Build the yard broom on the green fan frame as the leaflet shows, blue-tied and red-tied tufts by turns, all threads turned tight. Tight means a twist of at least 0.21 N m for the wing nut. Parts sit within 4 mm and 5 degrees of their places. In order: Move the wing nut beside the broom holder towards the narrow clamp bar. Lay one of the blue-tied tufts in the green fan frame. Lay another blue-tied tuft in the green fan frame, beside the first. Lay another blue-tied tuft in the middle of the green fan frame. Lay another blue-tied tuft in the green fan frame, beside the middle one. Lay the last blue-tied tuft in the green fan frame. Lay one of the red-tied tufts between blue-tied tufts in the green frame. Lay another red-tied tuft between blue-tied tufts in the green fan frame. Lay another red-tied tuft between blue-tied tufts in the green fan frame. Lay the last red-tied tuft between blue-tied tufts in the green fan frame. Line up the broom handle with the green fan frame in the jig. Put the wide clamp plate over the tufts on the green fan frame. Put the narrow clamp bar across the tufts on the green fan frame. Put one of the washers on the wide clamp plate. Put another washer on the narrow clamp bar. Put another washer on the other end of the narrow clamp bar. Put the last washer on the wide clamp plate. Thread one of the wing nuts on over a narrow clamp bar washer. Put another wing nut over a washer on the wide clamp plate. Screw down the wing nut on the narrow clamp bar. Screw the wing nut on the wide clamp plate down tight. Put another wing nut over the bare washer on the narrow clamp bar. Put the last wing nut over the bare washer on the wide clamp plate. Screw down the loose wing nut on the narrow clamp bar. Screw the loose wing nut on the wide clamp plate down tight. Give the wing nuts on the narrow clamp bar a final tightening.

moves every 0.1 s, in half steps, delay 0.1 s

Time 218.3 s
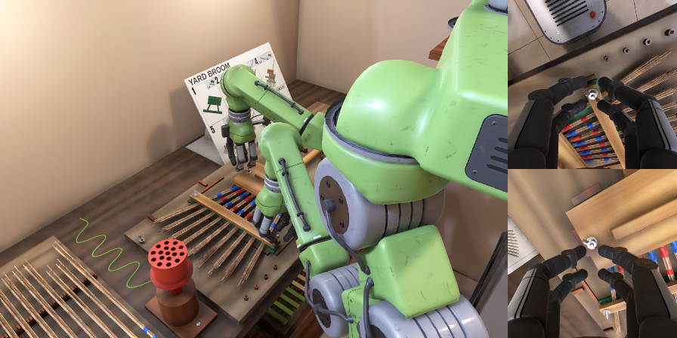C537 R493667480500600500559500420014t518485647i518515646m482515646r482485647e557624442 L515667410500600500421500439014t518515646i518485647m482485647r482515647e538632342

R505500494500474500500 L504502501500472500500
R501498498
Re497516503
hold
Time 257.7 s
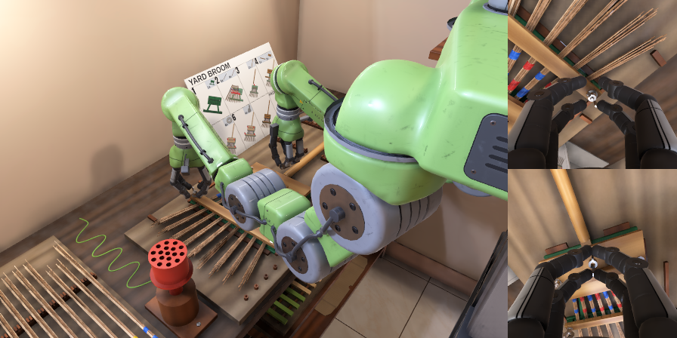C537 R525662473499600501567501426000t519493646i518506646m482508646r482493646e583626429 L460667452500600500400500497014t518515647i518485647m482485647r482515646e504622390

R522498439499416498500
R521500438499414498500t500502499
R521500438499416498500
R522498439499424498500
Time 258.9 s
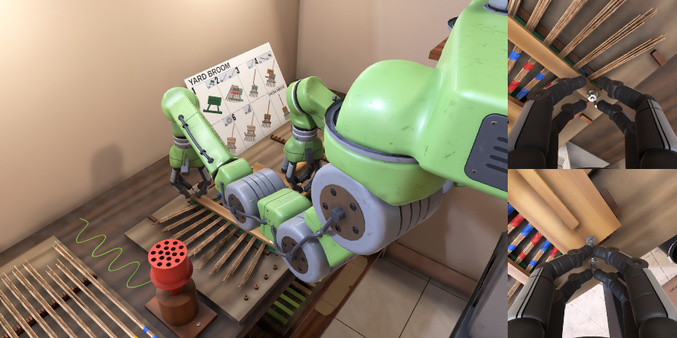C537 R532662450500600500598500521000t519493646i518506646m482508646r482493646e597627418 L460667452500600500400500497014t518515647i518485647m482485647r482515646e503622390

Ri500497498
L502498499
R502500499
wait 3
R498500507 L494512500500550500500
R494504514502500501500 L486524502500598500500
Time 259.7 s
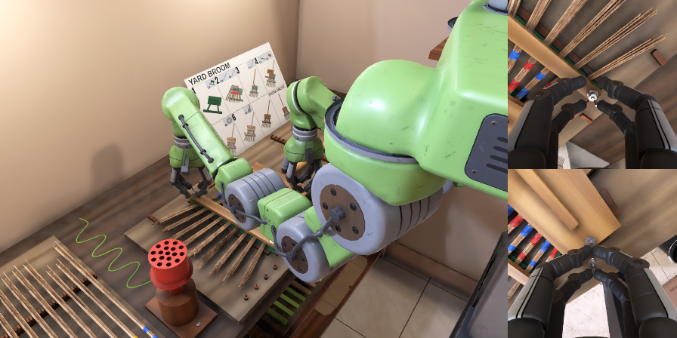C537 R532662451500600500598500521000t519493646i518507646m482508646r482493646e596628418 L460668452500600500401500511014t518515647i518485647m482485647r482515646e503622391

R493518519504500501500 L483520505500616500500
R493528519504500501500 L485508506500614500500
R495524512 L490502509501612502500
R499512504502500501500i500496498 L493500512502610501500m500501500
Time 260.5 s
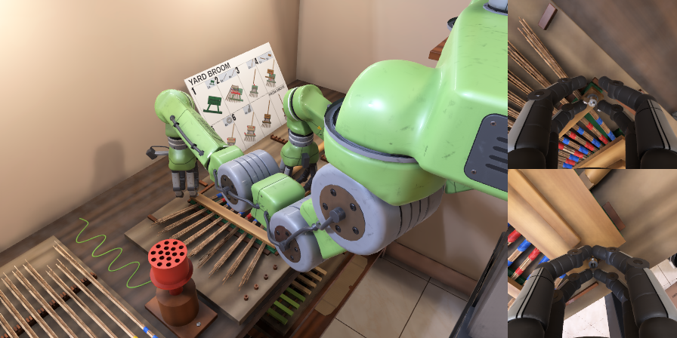C537 R530668455499600503598500520000t519493646i518506646m482508646r482493646e594634420 L456671457500600500510500600014t518515647i518485647m482485647r482516647e500614394

R502508499e502498499 L510498514500612500500e501494504
R501510498e502496499 L514498511500612500500
R501508498 L515498508500612500500r500498500
R501506498500504500500 L514498506500596500500
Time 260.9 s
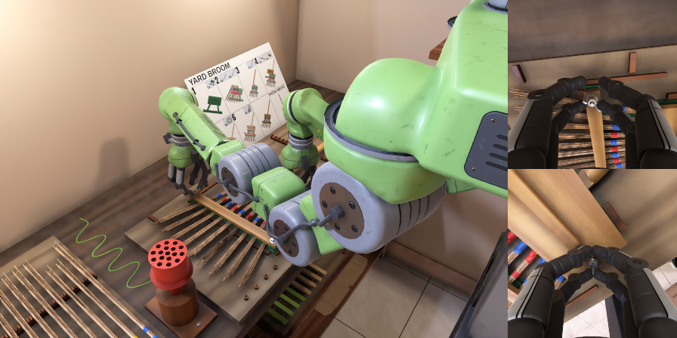C537 R530670455499600503598500520000t519493646i518506646m482508646r482493646e595634419 L458671461500600500586500552014t518515647i518485647m482485647r482515647e501610396

R503506497500524500500 L504494499500518500500
R504504499500548500500 L491490492502432499500
R504502499500578500500 L485488486502386499500
R506502498500604500500 L489488482500378500500r500500499
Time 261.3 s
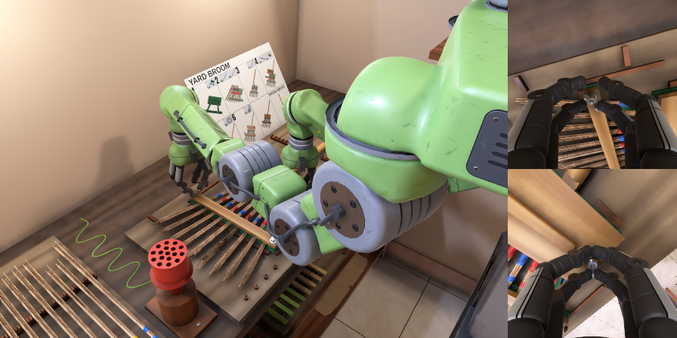C537 R531671455500600503599500487000t519493646i518506646m482509646r482493646e595632419 L457669460500600500568500573014t518515647i518485647m482485647r482514647e500611396

R505502496500616500500e500486500 L494488481500378500500r500501500
R505502496500616500500e498496501 L498488480500378500500
R505502494500616500500e496500501 L501486481500378500500e502510491
R505500494499618498500e496498501 L503486480500378500500
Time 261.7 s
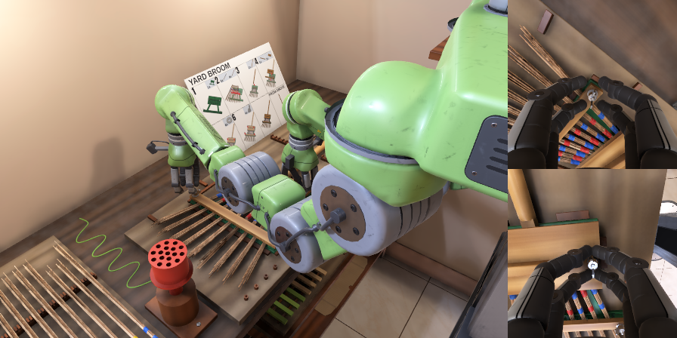C537 R532671455502600502557500418000t519493646i518506646m482509646r482494646e596630419 L456667456500600501485499599014t518515647i518485647m482485647r482515647e501615393

R503500495499618498500e496496501 L509492481499378498500
R503502495500616500500e496500501 L512498484499378498500e501512498
R502500493500616500500 L515498487499378498500e507520496
R500500494500616500500e498502501 L518498491500380500500e503514497
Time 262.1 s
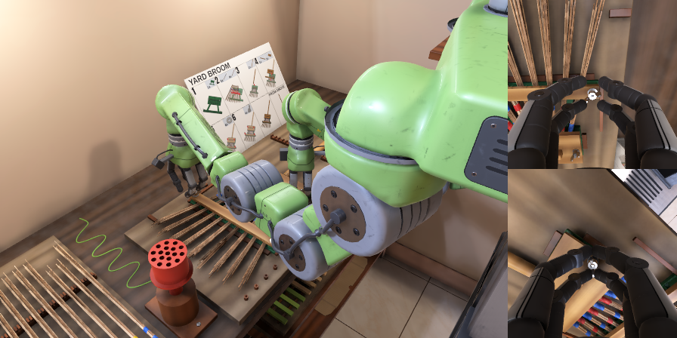C537 R532671454503600499485500401000t519493646i518506646m482509646r482493646e596629419 L458666453500600501420500559014t518515647i518485647m482485647r482515647e502618392

R501502496500616500500 L519500494498380501500
R499500496500614500500 L518498499499378498500
R499500496499616498500e502482499 L520504503499378498500e504530507
R499502496500616500500 L518508505499386498500
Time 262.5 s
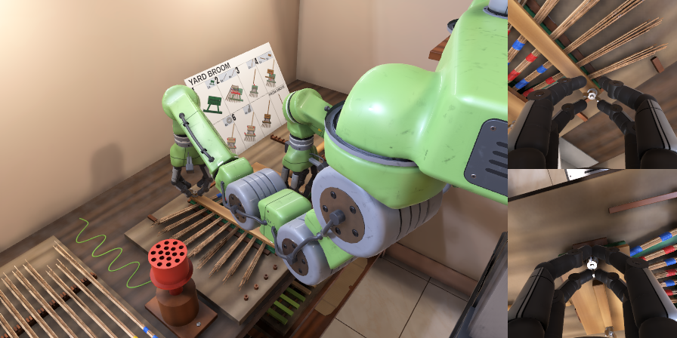C537 R531671453501600497411500455000t519493646i518506646m482509646r482494646e596627419 L462666452500600500407500463014t518515647i518485647m482485647r482515647e504624391

R499502498500614500500 L512504505500428500500
R499500498498614501500
R499500498498616501500 L502498499
R499502498500616500500
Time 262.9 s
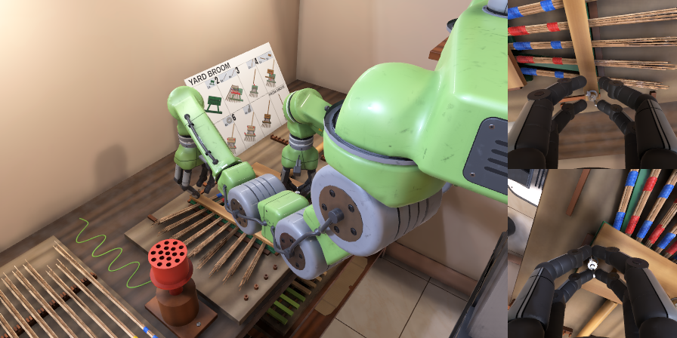C537 R530671453499600497407500537000t519493646i518506646m482510646r482494646e597627418 L463667453500600500423500436014t518515647i518485647m482485647r482515647e504626392

R498502501500616500500 L501498498500500500500
R498500501500616500500
R501500502501616502500
R501500502501608502500
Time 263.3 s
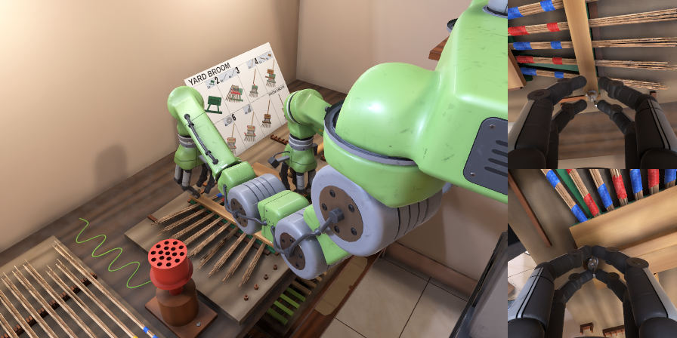C537 R530671453497600499467500594000t519493646i518506646m482510646r482494646e598627418 L463667453500600500423500436014t518515647i518485647m482485647r482515647e504626392

R502500499500568500500
hold
R501502498500504500500
hold
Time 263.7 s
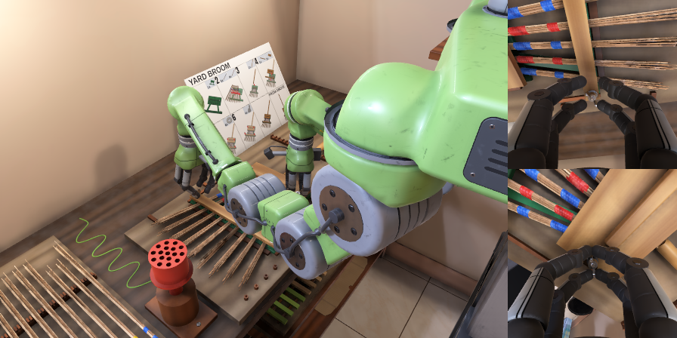C537 R530671454497600500497500600000t519493646i518506646m482510646r482494646e598627418 L463667453500600500423500436014t518515647i518485647m482485647r482515647e504626392

Ri500497498 L499502498500508500500
R503498497t500499500i500500499m500497499r500500499e498510501 L494512495500550500500
Rt500494500i500505500m500502500r500495500e496514501 L487522491500594500500
R501494498t500492501i500508501m500505500r500491501 L483518492500616500500
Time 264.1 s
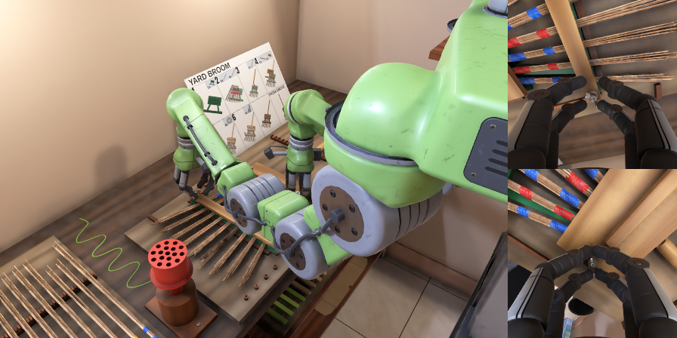C537 R530671454497600500497500600000t519492646i518507646m482510646r482493645e597628418 L462670453500600500406500467014t518515647i518485647m482485647r482515647e504626391

R501486498500492500500m500505500 L484506496500622500500
R499476496501450498500e482514509 L485502500501622502500e496488501
R496472495502406493500e472518512 L485500504502622501500e491480505
R498482494503384495500i500501500 L486500508500622500500
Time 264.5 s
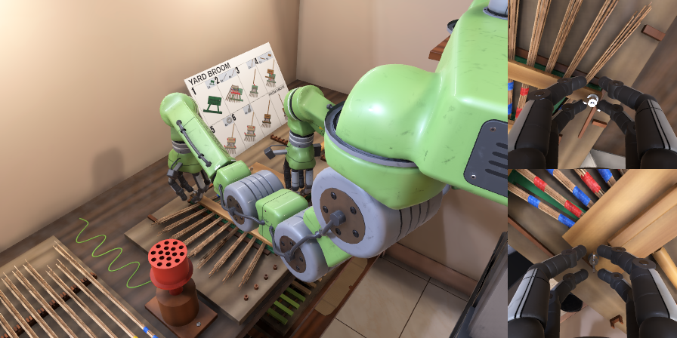C537 R529667453499600500463499593013t519485647i518514647m482515646r482486647e595630419 L458671453500600500415500553014t518515647i518485647m482485647r482517647e502623391

R502492491501378498500 L487498512500622500500r500498499
R505500490499378498500 L494498514501622502500r500498499
R507498490499380498500 L496498516501622502500
R512498490499380498500 L501498516500622500500
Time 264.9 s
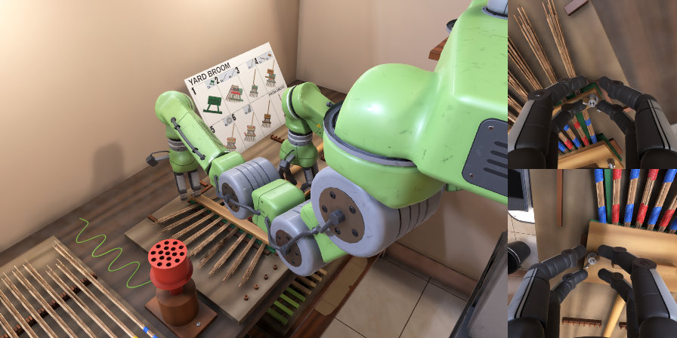C537 R530666451500600500404500529013t519485647i518515647m482515647r482485647e594632419 L456671457500600500488500599014t518515647i518485647m482485647r482516647e500616394

R515498494500380500500 L504498515502622499500r500498500
R516500497500380500500 L508498514502620499500
R516500499500380500500 L512498513502622501500r500497500
R516504504499380498500 L515498510501622502500m500501499r500497499
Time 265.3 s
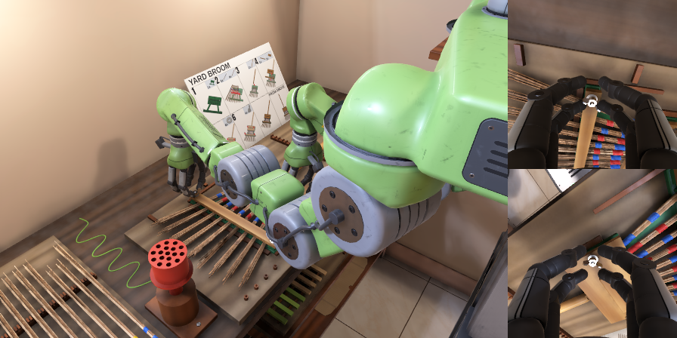C537 R532666451500600500411500454013t519485647i518515647m482515647r482485647e597632418 L457671460500600500562500579014t518515647i518485647m482485647r482516647e500612396

R515508508499388498500 L516498506500606500500
R510506505500428500500 L504494499500522500500
L491488492500432500500
R501500498502496499500 L485486486500386500500
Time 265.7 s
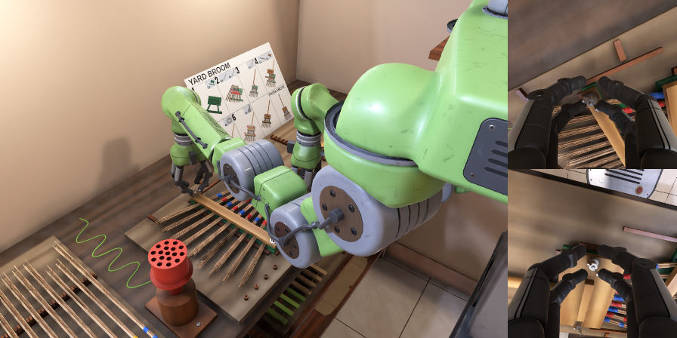C537 R535667452500600500457500410013t519485647i518515647m482515647r482485647e598633418 L458670461500600500583500556014t518515647i518485647m482485646r482514646e501610396

L489488482502378499500r500501500
L492488481500378500500m500500501
L498488480500380500500
L501486481500380500500
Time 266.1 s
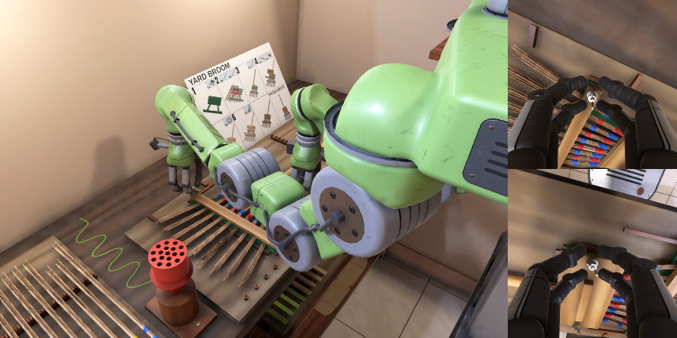C537 R535667452500600500457500410013t519485647i518515647m482515647r482485647e598633418 L456668457500600500507500600014t518515647i518485647m482485647r482514646e500614394

R501498498 L505488480500378500500
L509492481500378500500
L514496483499378498500
L515498487499378498500
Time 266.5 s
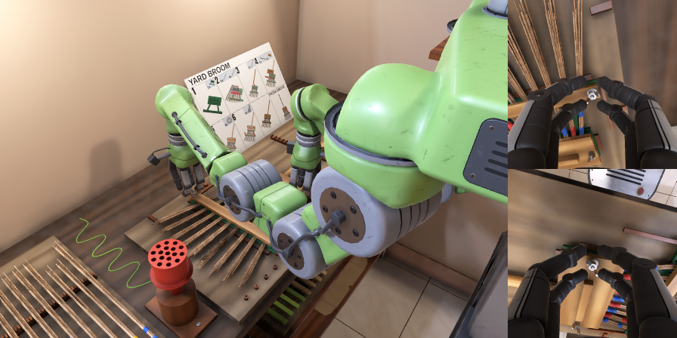C537 R535667452500600500457500410013t519485647i518515647m482515647r482485647e598633418 L457666454500600501427499568014t518515647i518485647m482485647r482515646e502620392

L518500491499380498500
L519498494500380500500
L520498498498378501500
L520504503499378498500
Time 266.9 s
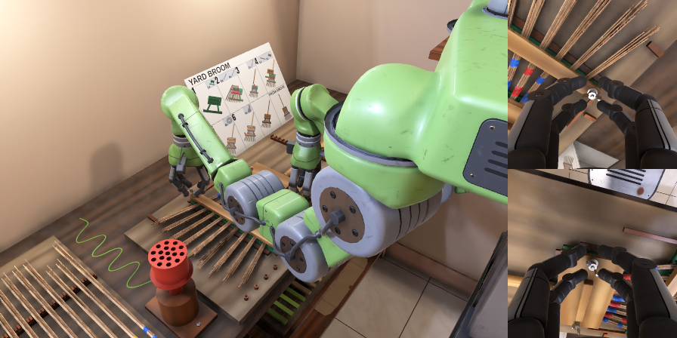C537 R535667452500600500457500410013t519485647i518515647m482515647r482485647e598633418 L461666452499600500401499485014t518515647i518485647m482485647r482515646e504625391

L516508506499388498500
L509506504499428498500
hold
L501498498500496500500
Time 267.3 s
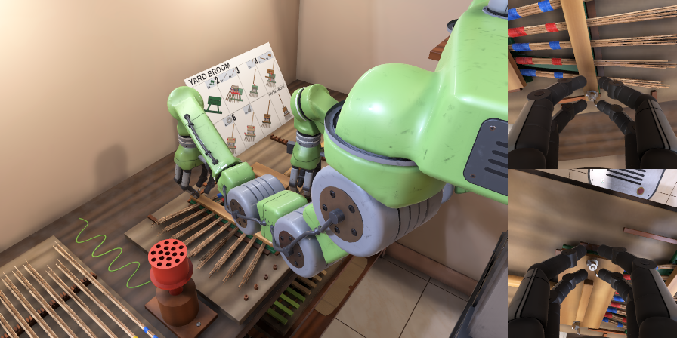C537 R535667452500600500457500410013t519485647i518515647m482515647r482485647e598633418 L463668454500600500423500436014t518515647i518485647m482485647r482515646e504627392

hold
hold
R496512493500550500500 L494512495500550500500
R490524486500598500500 L488524493500600500500
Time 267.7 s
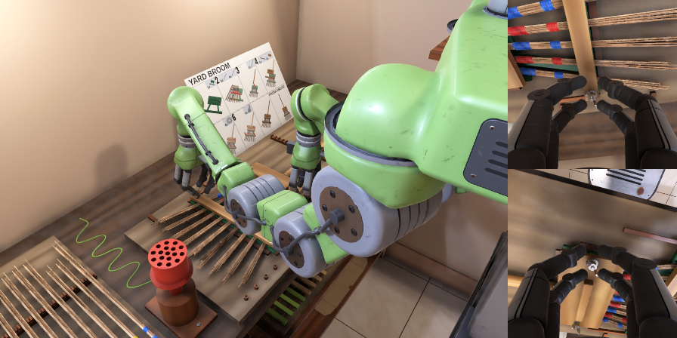C537 R535668452500600500445500416013t519485647i518515647m482515647r482485647e598633418 L463668453500600500415500447014t518515647i518485647m482485647r482515646e504627392

R487520485501614502500 L483520492500620500500
R486508489501610502500e498496501 L482508497502622499500
R488502493501606502500m500499500e491498505 L484502501502622501500e494490500
R486500496500606500500 L485500504501622502500
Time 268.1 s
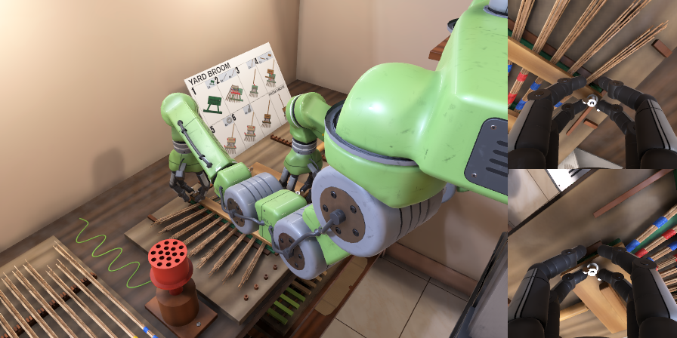C537 R532671450500600501404500473013t519485647i518515647m482516647r482485647e598631417 L459671453501600500402500522014t518515647i518485647m482485647r482515646e503625391

R485500500498606501500e485500506 L486500508501622502500e490472509
R486500502499606502500e483506507 L489498512500622500500m500500499e495480504
R487498506501606502500m500498500e485504506 L494498514500622500500r500499501
R490498507500606500500 L496498516501622502500
